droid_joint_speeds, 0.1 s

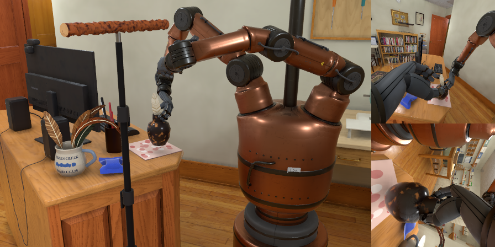R joints 109 28 4 109 -135 -71 -40, 70 -528 161, 61 -30 -74, 44 90 -1, 43, tips 13 12 105, 18 67 106, 3 67 105, -10 64 103. L joints -48 76 -2 40 -122 -86 144, 269 -363 401, -85 0 -52, 7 99 -12, 28, tips 13 -19 105, 18 -60 105, 3 -60 105, -10 -60 103. Torso joints 174. Camera 1413 154 598, -88 -37 -30, -38 92 -1

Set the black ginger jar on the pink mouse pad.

[-0.02, 0.34, -0.09, -0.67, -0.05, -0.20, 0.22, 0.65, 0.000, 0.000, 0.000, 0.000, 0.000, 0.000, 0.000, 0.000, 0.000, 0.000, 0.000, 0.000, 0.01, -0.01, 0.00, 0.02, 0.00, 0.00, -0.01, 0.65, 0.000, 0.000, 0.000, 0.000, 0.000, 0.000, 0.000, 0.000, 0.000, 0.000, 0.000, 0.000, 0.000]
